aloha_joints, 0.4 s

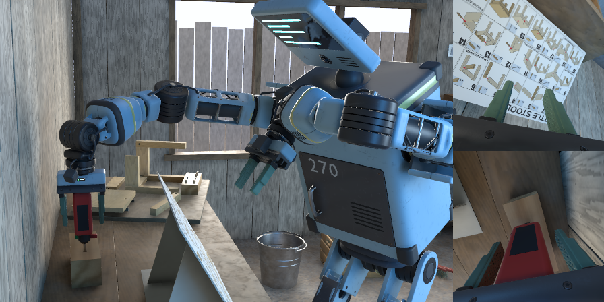R joints 123 33 -119 53 -69 79 135, 639 -360 953, -2 0 -100, 87 -50 -1, 75. L joints 126 5 -90 124 64 -100 -66, 391 -44 1066, 65 -6 -76, 7 100 -2, 44. Torso joints 441. Base. Camera 1247 824 1405, -66 -72 -21, -74 67 2
[2.200, 0.082, -1.571, 2.169, 1.124, -1.747, -1.148, 0.40, 2.155, 0.583, -2.071, 0.930, -1.196, 1.372, 2.358, 0.68, 0.441, 0.000, 0.000, 0.000]

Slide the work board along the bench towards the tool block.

[2.200, 0.082, -1.571, 2.170, 1.124, -1.747, -1.148, 0.40, 2.233, 0.581, -2.052, 0.919, -1.186, 1.466, 2.351, 0.68, 0.441, 0.000, 0.000, 0.000]
